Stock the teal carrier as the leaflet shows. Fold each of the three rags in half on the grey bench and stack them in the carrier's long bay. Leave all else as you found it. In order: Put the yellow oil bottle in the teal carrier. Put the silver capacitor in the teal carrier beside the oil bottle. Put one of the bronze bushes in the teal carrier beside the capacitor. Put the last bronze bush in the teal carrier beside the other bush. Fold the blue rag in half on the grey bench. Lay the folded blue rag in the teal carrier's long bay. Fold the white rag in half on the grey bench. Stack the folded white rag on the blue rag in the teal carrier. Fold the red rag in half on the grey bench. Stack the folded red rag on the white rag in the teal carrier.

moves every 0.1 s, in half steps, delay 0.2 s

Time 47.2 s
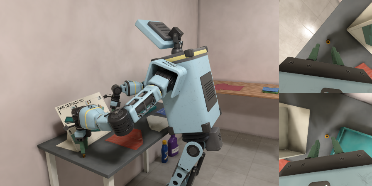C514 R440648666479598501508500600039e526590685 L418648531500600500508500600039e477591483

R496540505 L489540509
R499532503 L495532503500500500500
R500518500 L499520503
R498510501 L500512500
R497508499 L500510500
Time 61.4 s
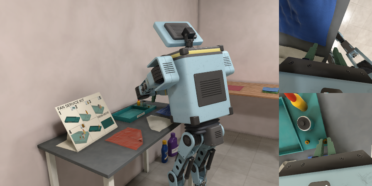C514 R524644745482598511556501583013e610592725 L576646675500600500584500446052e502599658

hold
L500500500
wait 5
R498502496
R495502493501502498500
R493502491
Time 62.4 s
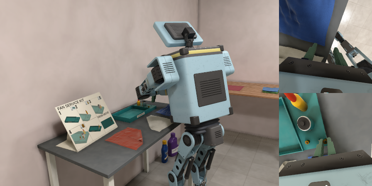C514 R523644745482598511556501583013e610593725 L576646675500600500584500446055e502600658

R493502491
R493502491
R495502493
R495502493
R495502493
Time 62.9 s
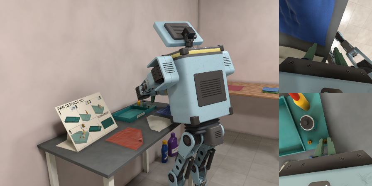C514 R522645743483598511557500582013e608593724 L576646675500600500584500446055e502600658

R493502491
R493502491
R493502491
R495504493
R498508496
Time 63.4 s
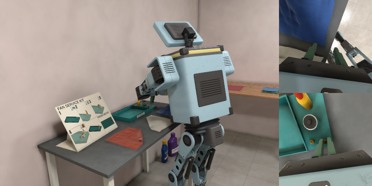C514 R520645740483598511557500582013e606593723 L576646675500600500584500446055e502600658

R500510500
R500510500
R500510500
R500512500
R500512500
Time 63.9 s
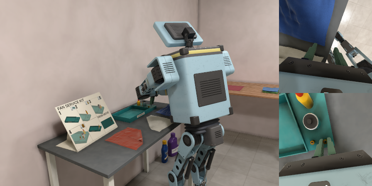C514 R520648740483598511557500582013e606594723 L576646675500600500584500446055e502600658

R500510500
R500510500
R500512500
R500512500
R500510500
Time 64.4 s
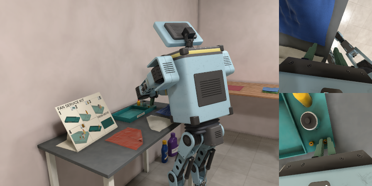C514 R520651740483598511557500582013e606596722 L576646675500600500584500446055e502600658

R500510500
R500514500
R500518500
R499500502
hold
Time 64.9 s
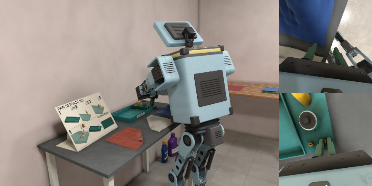C514 R520652740482598511557501582013e606596721 L576646675500600500584500446055e502600658

hold
R500500500
hold
R500500500500500500513
hold
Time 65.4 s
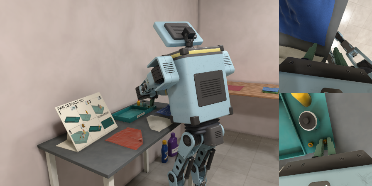C514 R520652740483598512557500582013e606596721 L576646675500600500584500446055e502600658

hold
hold
R500492500
R503468499
R511450497500496500500
R530456492501484498503
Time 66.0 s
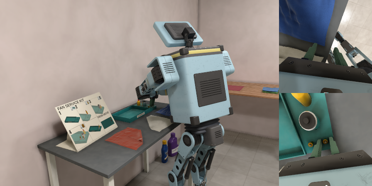C514 R520650740483598511557500582026e606595722 L576646675500600500584500446055e502600658

R548474486500472496505
R558492483500466493500
R565502480500462493500
R568504479500462496500
R569506480500462496505
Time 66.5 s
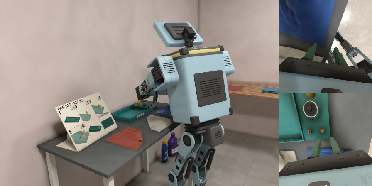C514 R533642736484598508534498594031e619594728 L576646675500600500584500446055e502600658

R569506480500462493500
R567504481500462493500e560490512
R567504481501462494500
R567504481501462494505
R569504480500462493500
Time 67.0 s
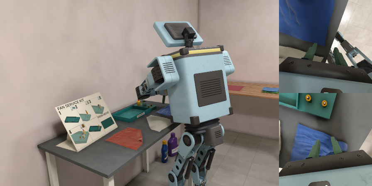C514 R549643732486599504502496600036e636593731 L576646675500600500584500446055e502600658

R569504480500462493500
R569506480501462494500
R567504481500462496505
R567504481499464495500
R568504482500464493500
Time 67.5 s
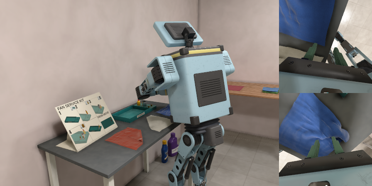C514 R570645726490600501463495593046e653591731 L576646675500600500584500446055e502600658

R568504482501462494500
R568502482501462494505
R568504482501462494500
R567504481500462493500
R564504482500466493500
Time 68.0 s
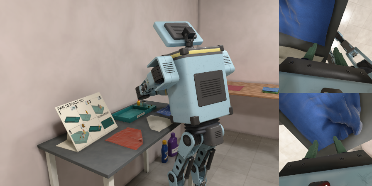C514 R589646721496600500433497574051e668586729 L576646675500600500584500446055e502600658

R557504485500470496503
R544502489499476497500
R527500493499484497500
hold
hold
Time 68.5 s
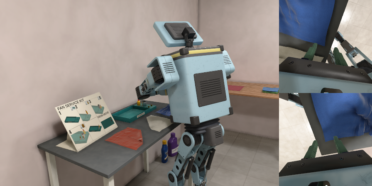C514 R602646718499600500417499555054e679582725 L576646675500600500584500446055e502600658

hold
R500500500
hold
hold
R498504503 L499504502500498500500
R494520510500506500500 L491516507500492500500
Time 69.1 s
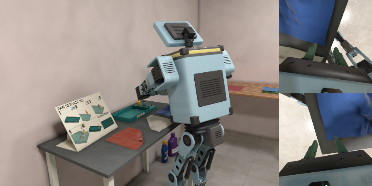C514 R602646717500600500416500554054e679582725 L576646675500600500584500446055e502600658

R491534516502510501500 L487528511500486500500
R488542516503510499500 L487536511500484500500
R492540514501508498500 L489538510500486500500
R496536507500506500500 L493536505
R499530502 L496532502
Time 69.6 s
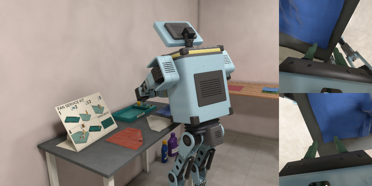C514 R600656721500600500420500560054e676586725 L573655678500600500590500456055e500603655

R500518500 L500522500
R499510502 L500510500
R500508500 L500506500
R499508502500500500490 L499506502500500500488
R495508504 L495504504
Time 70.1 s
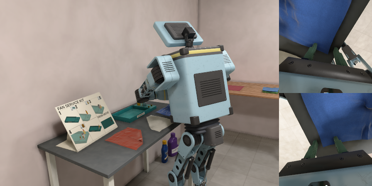C514 R600659721499600501420499561053e676588724 L572659678500600500590500456055e500605653

R494506506498500499484 L490502506500500500480
R493506505 L490502506
R495506504498500496490 L491502504499500497490
R490506508 L487504506
R493506508499500497490 L488506505500500500490
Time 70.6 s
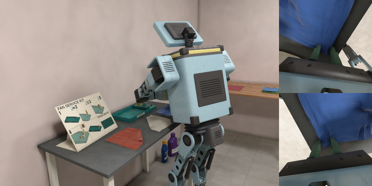C514 R598659723500600501420499561022e674588725 L570659679500600500590500456022e498604653

R489506510 L484506507499500502490
R490506508498500499494 L487506506498500499494
R487506511500500500494 L484506507500500500494
R488506509 L484508507
R490504508
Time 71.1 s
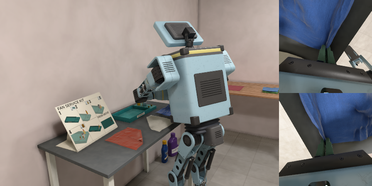C514 R596659724500600500421500561003e671589726 L568659680501600500590499456003e496604652

hold
hold
hold
R497482505 L491484504
R498456503 L491460504
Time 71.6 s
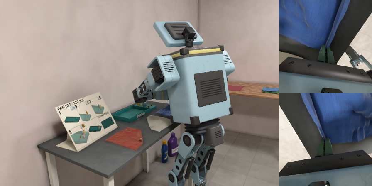C514 R595659725500600500420500561003e671589726 L568659680501600500590499456003e496604652

R499432502 L498432503499502502500
R501418498500498500500 L501418498499504502500
R504406498 L501406498499506502500e494440534
R504400498498496499500 L500400500499508502500e490416541
R503398499 L499396502500508500500e489400542
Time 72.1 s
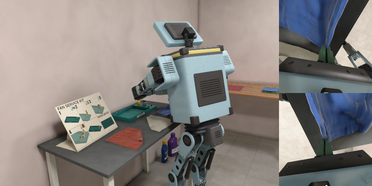C514 R595637725500600501420499560003e672582728 L566638681500600500588501453003e494595657

R504398498500498500500 L500398500500508500500e490396536
R503398495500498500500 L500398500497508501500e494394529
R498398499500496500500 L497398501497508501500e495390520
R483418509 L480416511499508502500e484416504
R465444524498498499500 L460442525499508502500e473452491
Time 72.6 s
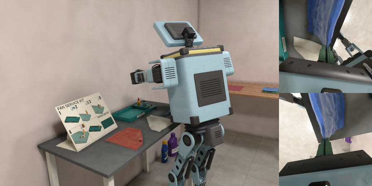C514 R595610724499600501418499557003e672571732 L566610681499600500584501446003e492566666

R444490537 L442490540
R431532547 L431534547
R426554552 L425554549
R427558550 L425558549
R430560549e437520505 L426560547
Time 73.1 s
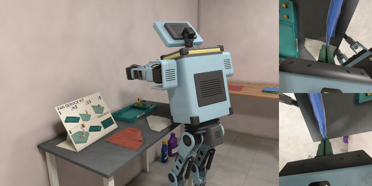C514 R581611734500600499417500556003e656572736 L551612691499600500583501444003e482564660

R430562549e436518502 L429560546
R430560549 L428560548
R430562549 L429560546
R435558548 L433556544500500500500e490532482
R441552542 L440550539
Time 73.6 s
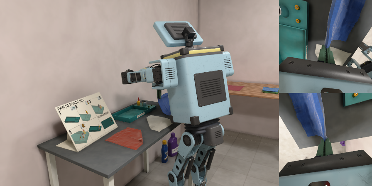C514 R561627747500600499417501556003e638578737 L531628704499600500583501444003e475571653

R456540532 L455540529
R471528522 L470526520
R487516514 L488512509
L496504502
hold
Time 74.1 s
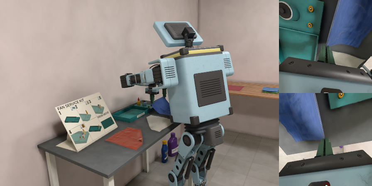C514 R550637754500600499417500556003e625581735 L520637711499600500583501444003e474576651

R502500501 L501500498
hold
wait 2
R525502489 L524500486
R549506475501500498500 L551504472
R571512462 L574508460500502500500
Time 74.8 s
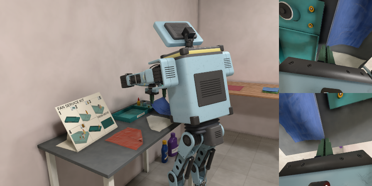C514 R551637754499600500417500556003e628581735 L521637711499600500583501444003e475576651

R580516454 L585514454
R578524453 L581524452499500497500
R570532455e574508492 L571530454e525522512
R563536456 L563534456
R555536461 L557536462
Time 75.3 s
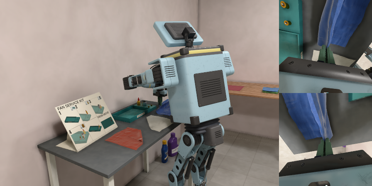C514 R570641743500600500418500557003e648584734 L540641700500600500583500444003e481582654

R546540469 L546540469
R531542479 L532540477
R521538487 L521538484
R516532488500498500511 L516534488500500500511
R514518492 L512520491
